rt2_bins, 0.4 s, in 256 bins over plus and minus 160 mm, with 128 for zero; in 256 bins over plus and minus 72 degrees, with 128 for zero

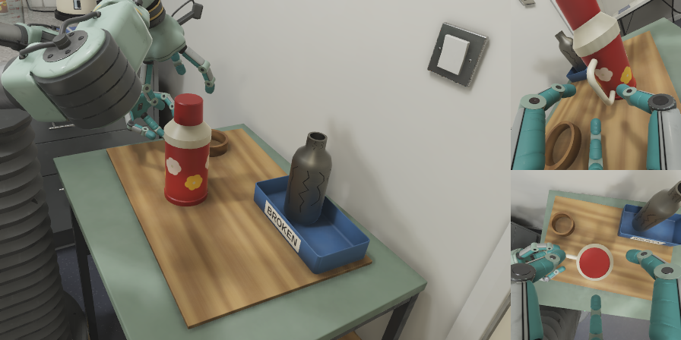R 466 -281 280, 45 4 -89, -38 -90 -23, 99, tips 0 -58 146, 50 29 146, -50 29 147. L 490 -150 115, 30 -91 -27, -95 -31 0, 68, tips 0 43 147, 36 -21 146, -36 -21 147. Base. Camera 83 -1006 622, 53 65 -54, 81 -57 11

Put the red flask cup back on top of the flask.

0 124 86 158 128 128 128 75 128 128 128 128 128 128 128 128 128 118 158 155 128 128 128 130 128 128 128 128 128 128 128 128 128 128 128 128
